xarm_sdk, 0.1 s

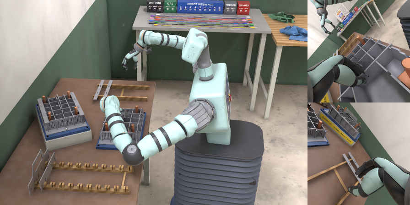R 520 -312 170, 0 0 -100, 92 40 0, 31, tips 13 17 104, 18 61 105, 3 61 105. L 479 90 62, -2 -4 -100, -9 100 -4, 2, tips 12 -32 105, 18 -47 105, 3 -47 106. Base. Camera 18 1536 1105, 17 -84 -52, -98 -20 0
right.set_servo_cartesian([519.6, -312.1, 170.0, 179.9, -0.2, 113.3])
right.set_gripper_position(330)
right.move_thumb(12.9, 17.2, 104.1)
right.move_index(17.6, 60.9, 104.9)
right.move_middle(3.3, 61.3, 105.4)
left.set_servo_cartesian([479.4, 89.5, 62.3, -177.7, -1.1, -174.8])
left.set_gripper_position(23)
left.move_thumb(12.4, -32.1, 105.3)
left.move_index(18.1, -47.1, 105.4)
left.move_middle(3.1, -46.7, 105.9)
base.move(0.0, 0.0, 0.0)

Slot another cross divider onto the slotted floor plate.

right.set_servo_cartesian([519.5, -312.0, 170.1, 179.9, -0.2, 113.3])
right.set_gripper_position(329)
right.move_thumb(13.1, 16.9, 104.1)
right.move_index(17.6, 61.0, 104.9)
right.move_middle(3.3, 61.1, 105.1)
left.set_servo_cartesian([479.4, 89.6, 62.3, -177.7, -1.1, -174.8])
left.set_gripper_position(89)
left.move_thumb(12.4, -28.1, 105.3)
left.move_index(18.1, -51.6, 105.4)
left.move_middle(3.1, -50.7, 105.9)
base.move(0.0, 0.1, 0.0)
